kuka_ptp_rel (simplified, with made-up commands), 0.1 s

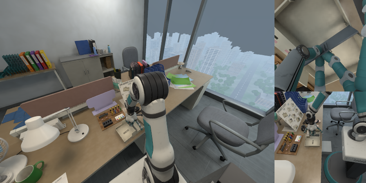R joints 10 19 126 -1 35 -109, 464 -74 815, -2 0 -100, -16 99 0, 2, tips 0 -8 147, 98 -32 140, 6 8 147, -6 8 147, -98 -31 141. Torso joints 589. Base. Camera 16 141 1550, 68 -42 -60, -52 -85 0

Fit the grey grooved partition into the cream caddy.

PTP_REL {A1 -0.07, A2 0.45, A3 -0.51, A4 -0.24, A5 0.68, A6 0.24}
GRIP(0.0)
